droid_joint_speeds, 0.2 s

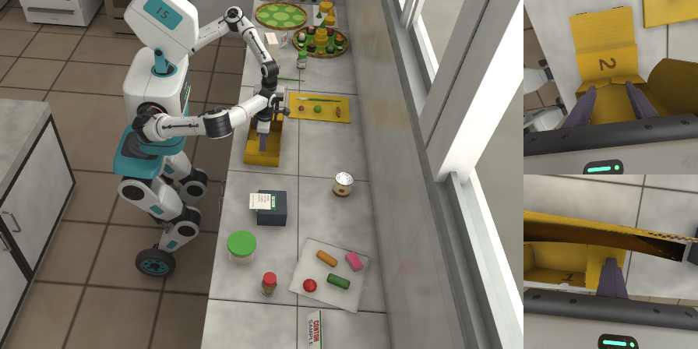R joints 116 21 -116 93 -66 75 -114, 469 -88 90, 0 0 -100, -5 -100 0, 0. L joints 117 25 -120 94 114 -72 146, 479 121 79, 1 0 -100, 100 -5 1, 62. Torso joints 271. Base. Camera 478 -1505 1434, 0 69 -73, 100 6 5

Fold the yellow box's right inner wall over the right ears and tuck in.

[-0.01, 0.00, -0.04, 0.01, -0.01, -0.03, -0.04, 0.69, -0.01, -0.01, 0.01, -0.03, 0.01, -0.01, -0.02, 0.51, 0.000, 0.000, 0.000, 0.00]
